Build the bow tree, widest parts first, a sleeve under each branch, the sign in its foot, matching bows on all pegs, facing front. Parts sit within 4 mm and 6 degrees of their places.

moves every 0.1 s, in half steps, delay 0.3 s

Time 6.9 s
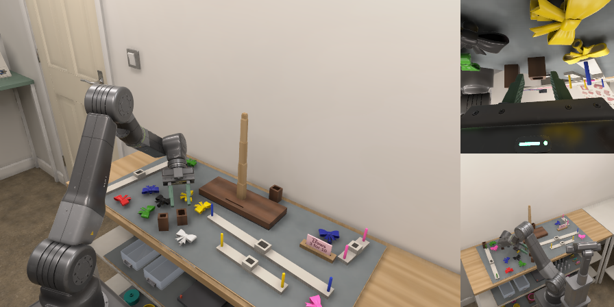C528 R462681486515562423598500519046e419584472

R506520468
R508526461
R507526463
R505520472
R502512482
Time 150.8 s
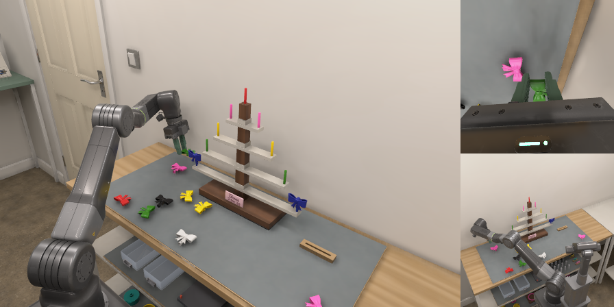C528 R452674574516598492553498585026e413605493

R498434450531556547500
R502440453531556549500
R505446456531556549500
R509450457533556548500
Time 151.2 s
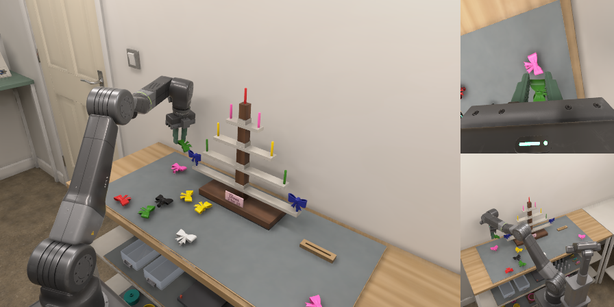C528 R452657563485598514580504559026e419587476

R511450457531554547500
R515452458531554547500
R520454460531556547500
R522454460531556547500
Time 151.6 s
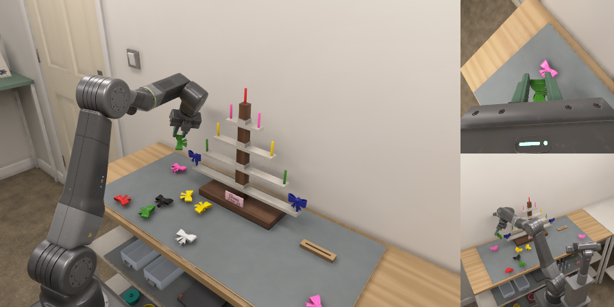C528 R453645553464579550593529522026e423570451

R526454461531556547500
R531458460533556548500
R535460459533556548500
R541460459531556547500
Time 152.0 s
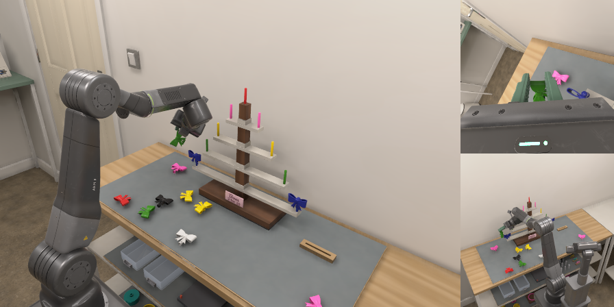C528 R458635545468551580581559495026e421564434

R545462460531554547500
R552466459533554548500
R560472459533556548500
R563480462530554545500
